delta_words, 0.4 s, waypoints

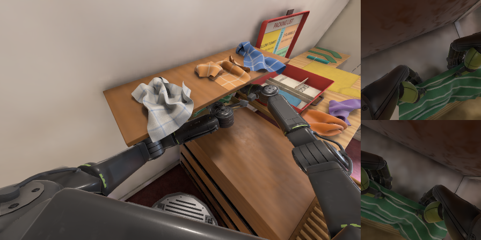R 231 413 562, -54 75 38, -38 -62 69, 0, tips 16 38 125, 21 54 125, 3 49 126, -12 49 121, -27 54 110. L 136 413 500, 0 75 66, 37 62 -69, 0, tips 17 -41 123, 20 -57 125, 5 -50 125, -13 -49 122, -28 -52 110. Base. Head 12 50. Camera 1264, 0 77 64, 100 0 0

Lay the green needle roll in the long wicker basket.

R right 2 down 15 away 5 tipnear 1 tipright 1t502528488i499488495m501492496r500498499l500497499 L right 1 down 15 away 4 tipnear 1 ccw 1 tipright 1t501477490i500511495m500505497r500500500l501502500 B500500500 E499500
